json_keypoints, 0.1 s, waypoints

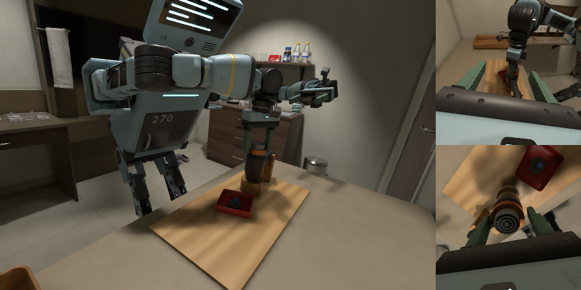R 534 43 162, 1 0 -100, -32 -95 -1, 70. L 566 244 314, 0 -98 -19, -99 3 -16, 84. Base. Camera 890 -497 375, -66 68 -32, 69 72 9
{"right": {"points": [532.8, 43.2, 282.3, 548.9, 85.8, 162.5, 520.0, 0.9, 162.0]}, "left": {"points": [566.6, 362.0, 337.0, 515.2, 245.9, 305.9, 617.7, 242.5, 322.7]}, "base": [0.0, 0.0, 0.000]}

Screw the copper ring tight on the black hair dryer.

{"right": {"points": [532.0, 43.1, 282.6, 544.8, 75.7, 162.8, 522.4, 10.7, 162.4]}, "left": {"points": [566.9, 361.5, 338.9, 515.2, 245.8, 306.6, 617.8, 242.1, 322.6]}}
